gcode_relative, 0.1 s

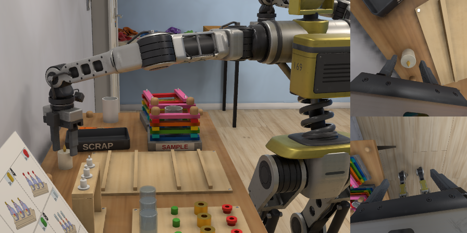R 402 -30 243, 0 0 -100, 0 -100 0, 110. L 69 718 49, -1 0 -100, -76 -64 1, 60. Base. Camera -1221 733 509, 93 -24 -28, -25 -97 1

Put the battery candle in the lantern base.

T2 G91 G1 X0.0 Y-0.5 Z-5.3
